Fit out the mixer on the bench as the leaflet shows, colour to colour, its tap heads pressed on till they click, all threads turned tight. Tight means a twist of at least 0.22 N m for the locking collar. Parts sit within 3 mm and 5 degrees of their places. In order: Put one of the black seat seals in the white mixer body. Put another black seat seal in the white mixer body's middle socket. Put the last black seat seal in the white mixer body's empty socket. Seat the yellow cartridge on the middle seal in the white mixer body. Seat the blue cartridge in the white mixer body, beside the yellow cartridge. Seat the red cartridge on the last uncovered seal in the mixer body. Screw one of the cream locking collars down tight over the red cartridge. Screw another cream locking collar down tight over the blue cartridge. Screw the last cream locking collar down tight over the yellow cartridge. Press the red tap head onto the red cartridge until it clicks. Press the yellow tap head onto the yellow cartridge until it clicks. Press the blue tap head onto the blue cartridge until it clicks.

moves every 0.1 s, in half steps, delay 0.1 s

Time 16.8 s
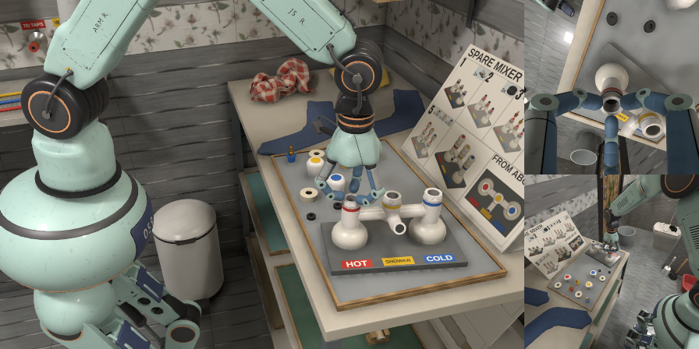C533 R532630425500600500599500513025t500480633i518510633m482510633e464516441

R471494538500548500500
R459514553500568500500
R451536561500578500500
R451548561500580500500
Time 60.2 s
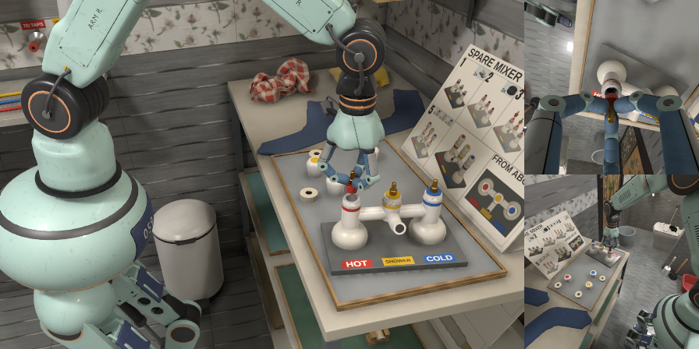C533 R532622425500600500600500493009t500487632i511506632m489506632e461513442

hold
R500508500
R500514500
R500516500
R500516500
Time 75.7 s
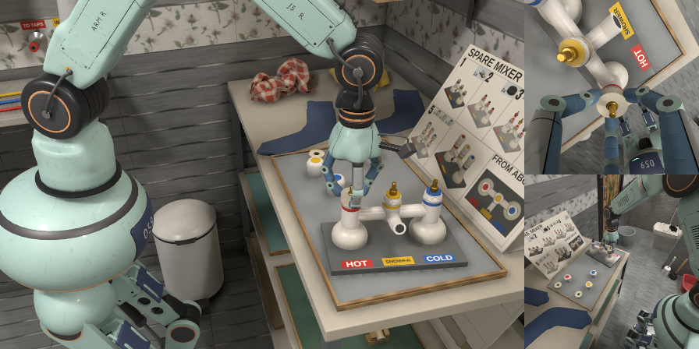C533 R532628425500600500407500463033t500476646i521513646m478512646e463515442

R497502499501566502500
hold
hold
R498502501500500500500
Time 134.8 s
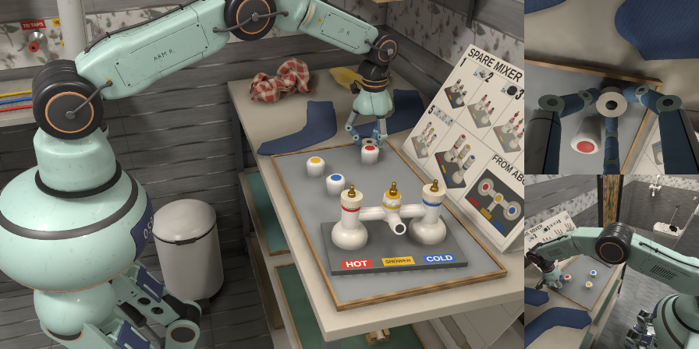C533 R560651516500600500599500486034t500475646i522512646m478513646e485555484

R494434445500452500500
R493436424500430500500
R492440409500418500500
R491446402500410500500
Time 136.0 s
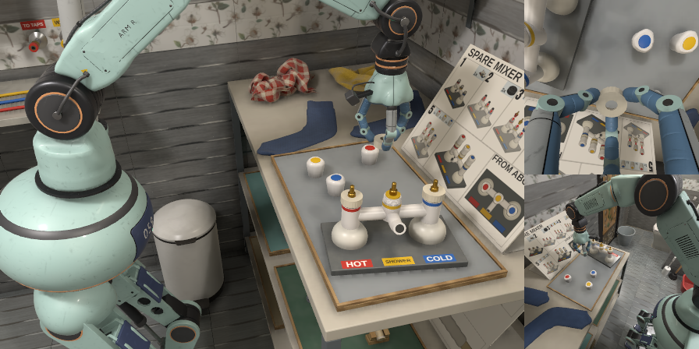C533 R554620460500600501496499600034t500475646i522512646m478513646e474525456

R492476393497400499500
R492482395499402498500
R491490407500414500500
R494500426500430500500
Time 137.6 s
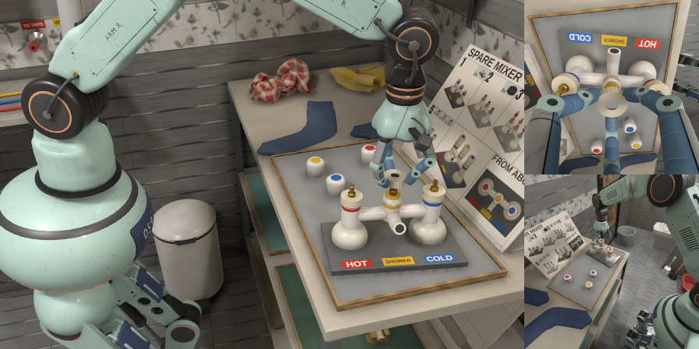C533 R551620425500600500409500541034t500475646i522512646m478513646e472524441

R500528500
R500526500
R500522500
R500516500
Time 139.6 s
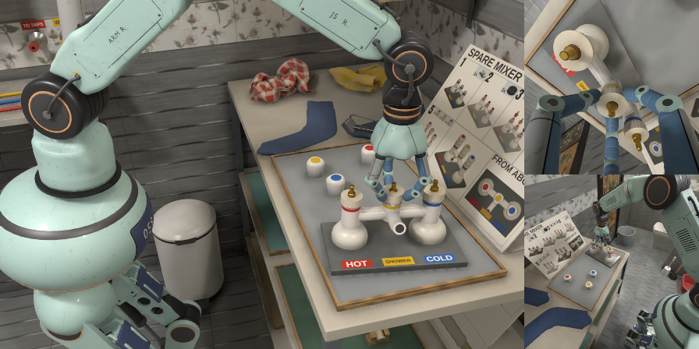C533 R551628425500600500592499540033t500476645i522512646m479513646e474526441

R499502498498612501500
R500502500498612501500
R499502498500612500500
R499502498500612500500
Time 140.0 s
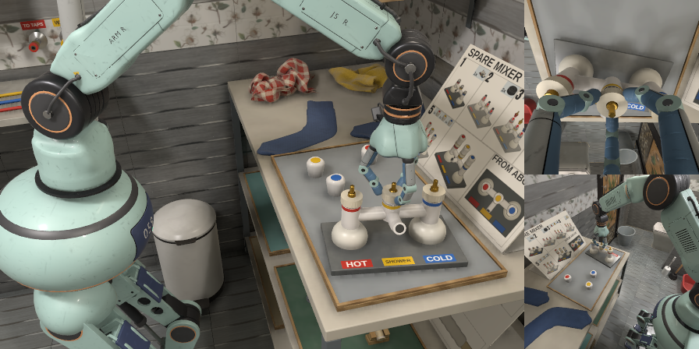C533 R551628426500600500591500459033t500476645i522512646m479513646e475526441

R499502498501612502500
R499502498501612502500
R499502498500612500500
R499502498500612500500
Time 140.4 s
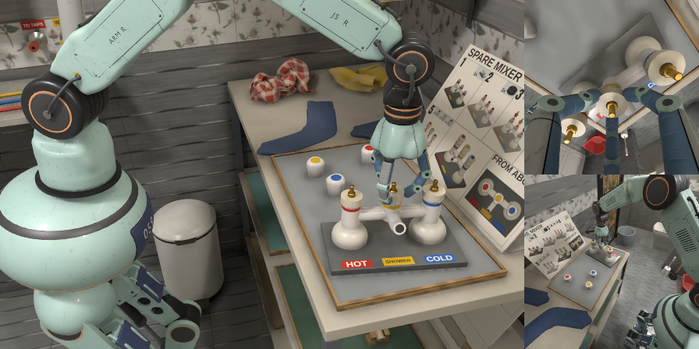C533 R551628426500600500530500405033t500476645i522512646m479513646e475527441

R499502498500612500500i476490488
R499502498501612502500
R499502498501612502500
R499502498499612503500
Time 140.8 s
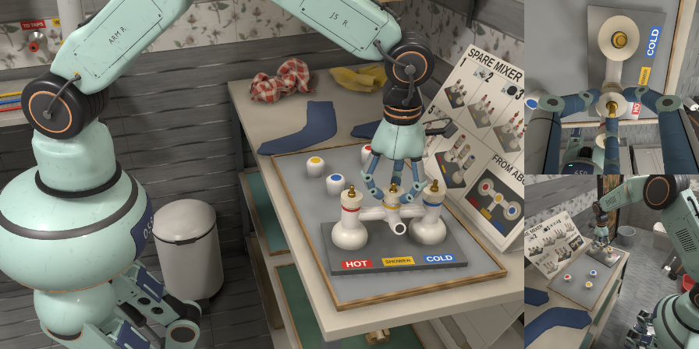C533 R551628426500600501442501419033t500476645i522512646m479513646e475526441

R499502498498612501500
R499502498500612500500
R499502498500606500500
R499502498501564502500
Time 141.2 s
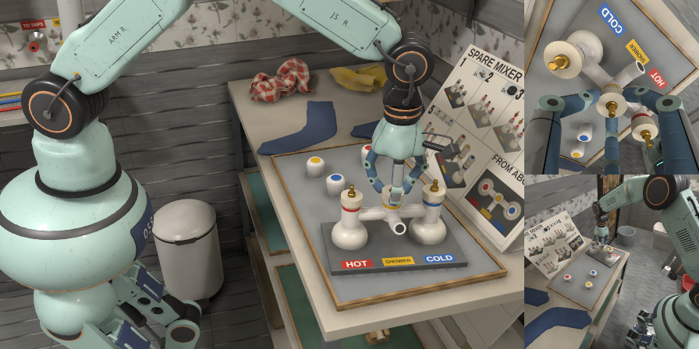C533 R551628426501600500402501479033t500476645i522512645m478513646e475526441

hold
R497502499500504500500
hold
hold
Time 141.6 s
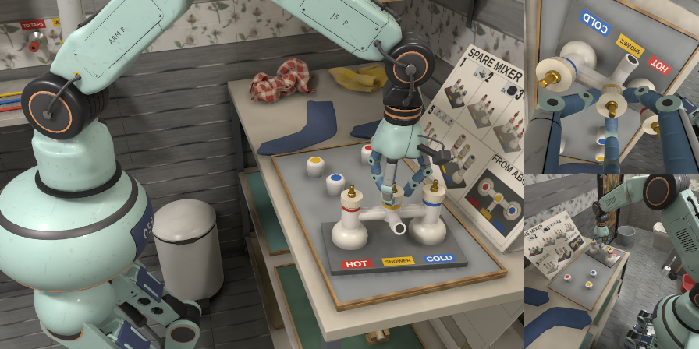C533 R551628425500600500400500497034t500475646i522512646m478512646e475526441

Rt500513495i482493492m518490492
Rt500504499i493497498m506497498
R499500498500498500500t500499500i501500500m499500500
R499500498500490500500t500497500i503502500m498502500
R500502500500452500500t500496500i504502500m497502500
R500502500500412500500i503502500
R500500500500394500500
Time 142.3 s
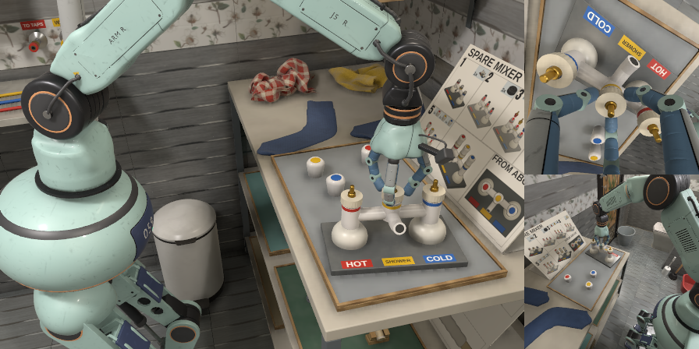C533 R551628425500600500402500482039t500472646i524513646m476514646e475526441

R500498500500392500500i501501500m498501500
R500500500500390500500t500499500i502501500
R500500500500390500500t500498500
R500500500500390500500m499501500
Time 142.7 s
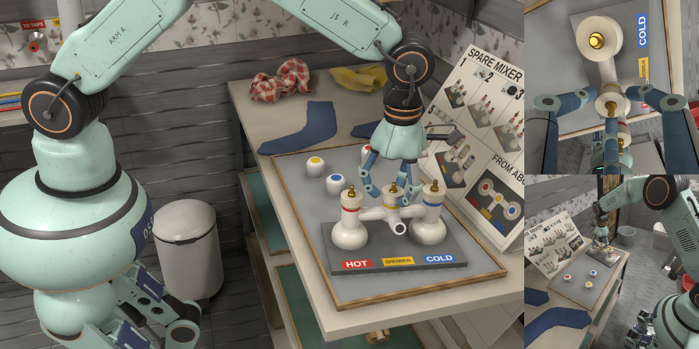C533 R551628425500600500446500416044t500470646i526515646m473515646e475527441

R500500500502390499500i501501501
R500500500502388499500
R500500500500390500500
R500500500500390500500
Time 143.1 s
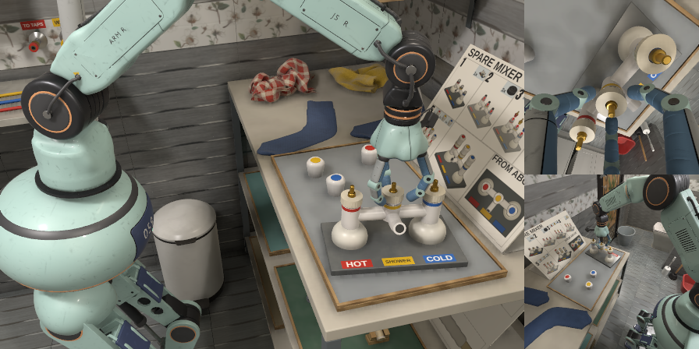C533 R551628425500600500525500403047t500468646i528516646m473516646e475527441

R500500500500390500500
R500500500500390500500
R500500500500390500500
R500500500502390499500
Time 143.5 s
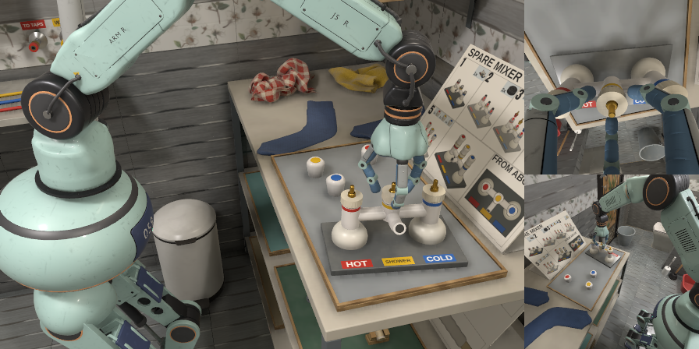C533 R551628425500600500588500453048t500468646i528516647m473516646e475527441

R500500500502390499500
R500500500500390500500
R500500500499388498500
R500500500500390500500
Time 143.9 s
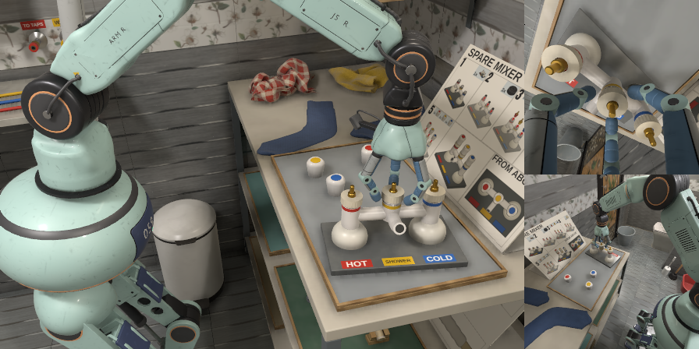C533 R551628425500600500590500543048t500468646i528516647m473516646e475527441

R500500500500390500500
R500500500500390500500
R500500500500390500500
R500500500500390500500
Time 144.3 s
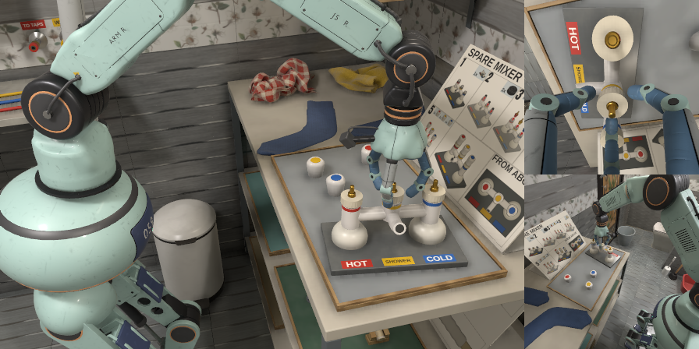C533 R551628425500600500539500592048t500468646i528516647m473516646e475527441

R500500500502390499500
R500500500501390497500
R500500500499390498500t500499500
R498500501500390500500t500504499i493496498m506496498
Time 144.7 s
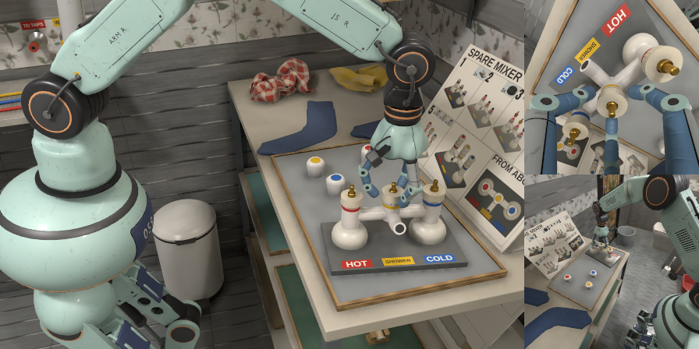C533 R551628425500600500458500591048t500468646i528516647m473516646e475527441

R500500500500398500500t500504501i495498500m504498501
R500500500500436500500i496498500m503498501
R500500500500476500500t500503501i497498501m502499501
Rt500505500i496498500m499501500
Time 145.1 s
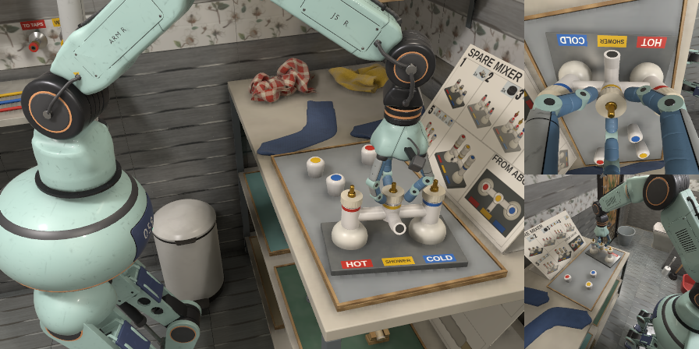C533 R551628425500600500410500544040t500472647i523514646m476514647e475527441

R500500500500506500500t500506500i496497500
R500500500500546500500t500504499i495497498m506497498
R500500500500588500500t500511495i486492493m516491494
R498502501500606500500t500517492i478487488m523486489
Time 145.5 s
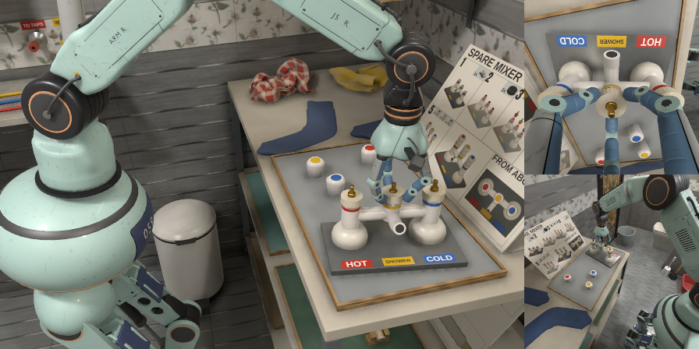C533 R551628425500600500416500554037t500474648i522513647m476514647e475527441

R500500500500610500500t500517492i477487488m522487489
R500500500500610500500t500519491i475487486m524487487
R500500500500612500500
R500500500501612502500
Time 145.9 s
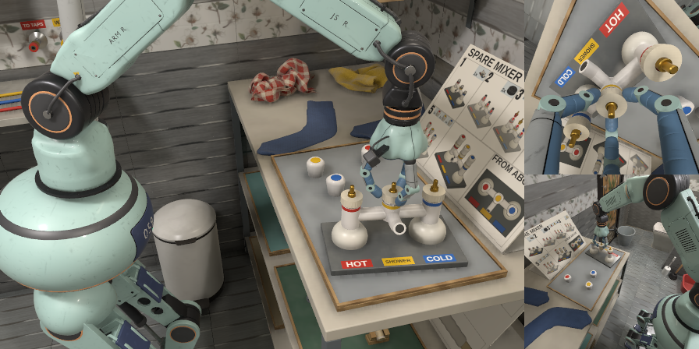C533 R551628425501600500492500600033t500476646i521512646m478513646e475526441

R500500500501610502500t500518492
R500500500498610501500
R500500500498610501500
R500500500500610500500
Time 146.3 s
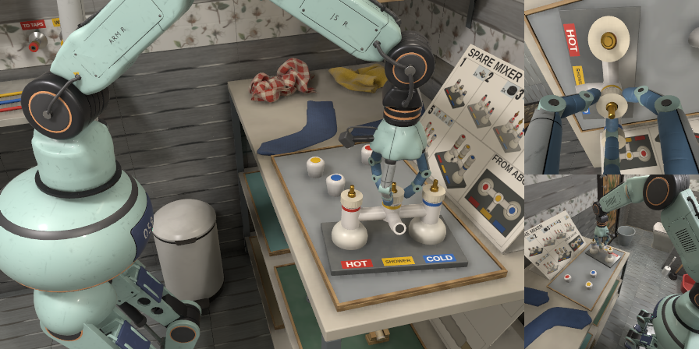C533 R551628425500600500560500580033t500476646i522512646m478513646e475526441

R501500497500610500500
R501500497501612502500
R499500498501610502500
R499500498500612500500
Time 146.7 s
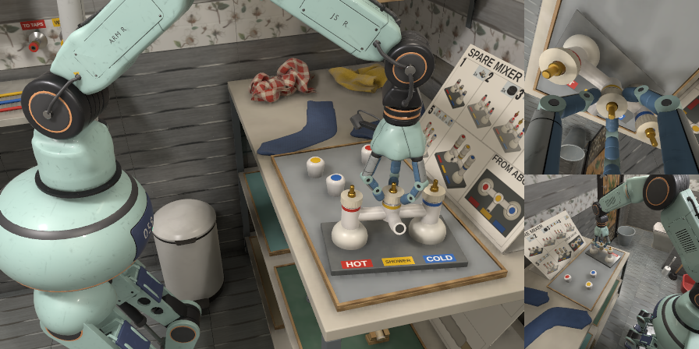C533 R551628426500600500600500499033t500476646i522511646m479513646e475527441

R499500498500612500500
R499498498500610500500
R499500498501610502500
R499500498501612502500
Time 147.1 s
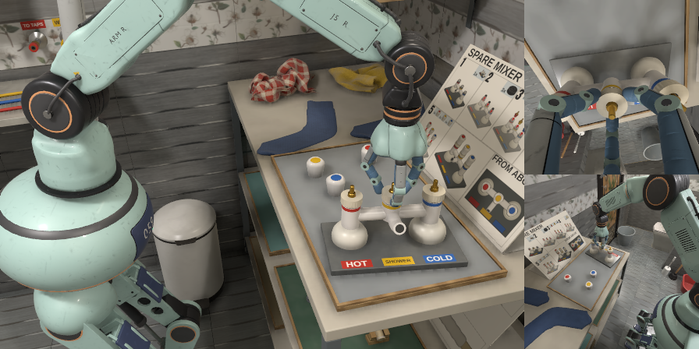C533 R551628426500600500574500433033t500476646i522511646m479513646e475526441

R499500498498610501500
R499500498498612501500
R499500498500612500500
R498500496500610500500
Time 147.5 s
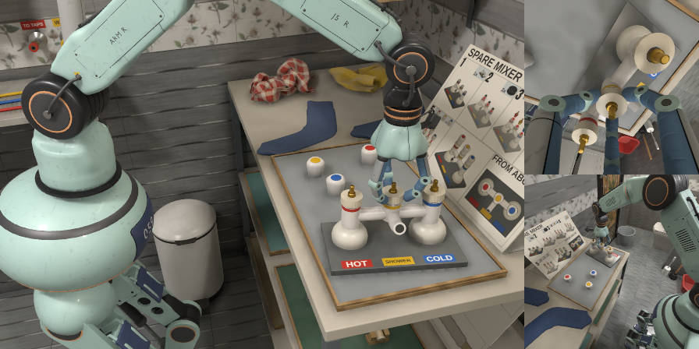C533 R551628426500600500489500401033t500476646i522511646m479513646e475527441

R497500499500612500500i474489486m522487488
R497500499501610502500
R497500499501608502500
R497500499500610500500
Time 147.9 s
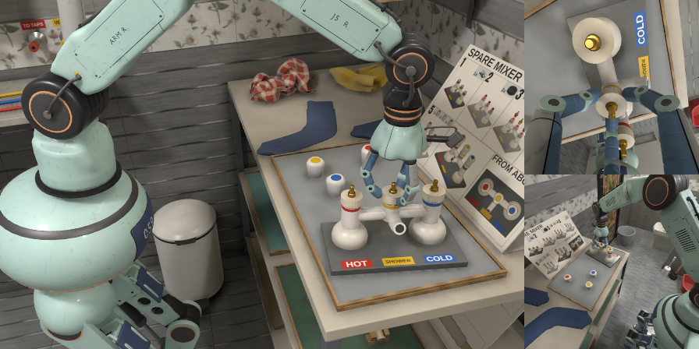C533 R551628425500600500426500433033t500475646i522512646m478513646e475527441

R497500499500604500500
R497500499500566500500
hold
hold
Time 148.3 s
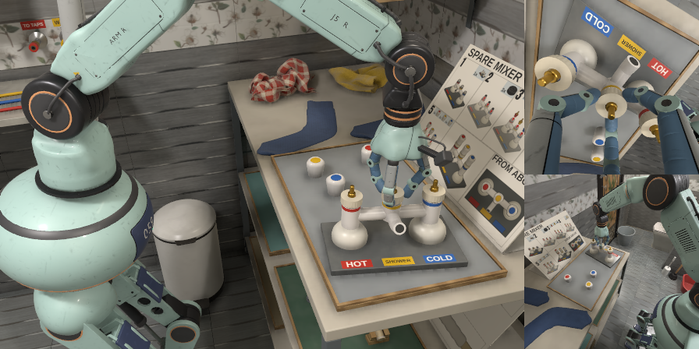C533 R551629425501600500400501496033t500475646i521512646m478512646e475527441

hold
Rt500510496i487494494m513494495
Rt500501500i499500500m501500500
Rt500498500i502501500m498501500
R500500500500490500500t500496500i503502500m497502500
R500500500500452500500t500495500i505503500m496503500
R500500500500412500500t500495500i505503500m495504500
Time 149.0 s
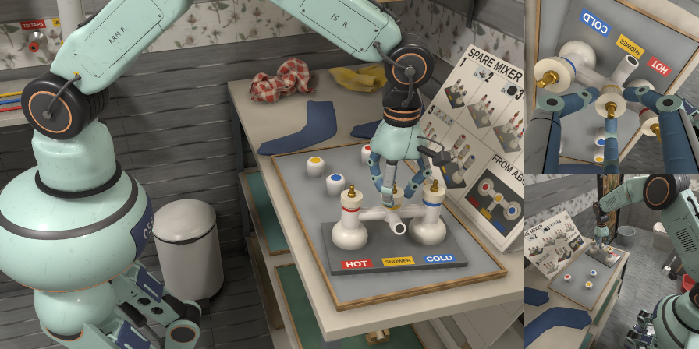C533 R551628425500600500400501494038t500472647i523513646m475513646e475527441

R500500500500394500500t500497500m498502500
R500500500500390500500
R500500500500388500500
R500500500500390500500
